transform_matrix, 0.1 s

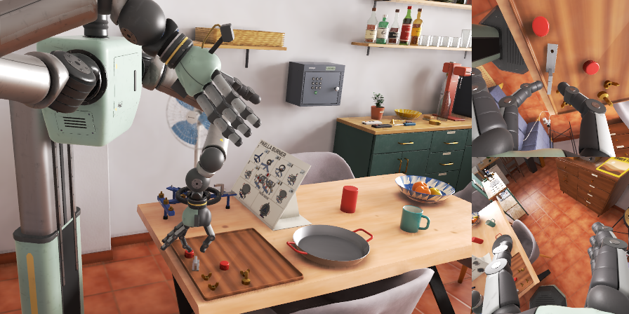R 496 -413 641, 79 9 -60, -4 -98 -19, 126, tips 0 -75 145, 23 74 147, 0 74 147, -23 74 147. L 331 77 89, 1 0 -100, 99 15 1, 24, tips 0 22 145, 23 -103 129, 0 -20 147, -23 -102 129. Base. Camera 538 -1171 789, -7 95 -29, 99 10 6
right matrix: 0.609 -0.037 0.792 0.496 -0.177 -0.980 0.090 -0.413 0.773 -0.195 -0.604 0.641; gripper: 0.126; thumb: 0.000 -0.075 0.145; index: 0.023 0.074 0.147; middle: 0.000 0.074 0.147; ring: -0.023 0.074 0.147
left matrix: -0.154 0.988 0.008 0.331 0.988 0.154 0.001 0.077 0.000 0.008 -1.000 0.089; gripper: 0.024; thumb: 0.000 0.022 0.145; index: 0.023 -0.103 0.129; middle: 0.000 -0.020 0.147; ring: -0.023 -0.102 0.129
base: 0.000 0.000 0.000

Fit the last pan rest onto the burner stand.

right matrix: 0.608 -0.037 0.793 0.496 -0.176 -0.980 0.089 -0.412 0.774 -0.194 -0.603 0.641
left matrix: -0.139 0.990 0.005 0.331 0.990 0.139 -0.004 0.076 -0.005 0.005 -1.000 0.071; index: 0.023 -0.102 0.130; ring: -0.023 -0.102 0.130
